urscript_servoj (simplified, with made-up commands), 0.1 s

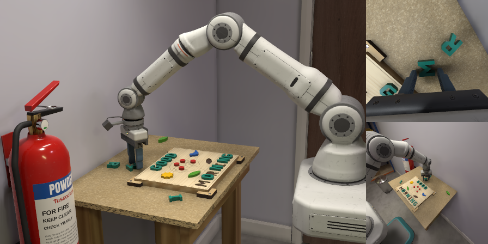R joints 1 48 81 0 50 -50, 694 -17 20, 0 0 -100, 76 -65 0, 46. Torso joints 502. Base. Camera 92 1282 579, 30 -91 -29, -95 -31 -3
servoj([0.0257, 0.8456, 1.4144, -0.0054, 0.8810, -0.8804])
rq_move(147)
set_torso([0.502])
set_base([0.000, 0.000, 0.0000])

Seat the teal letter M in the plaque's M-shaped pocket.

rq_move(240)
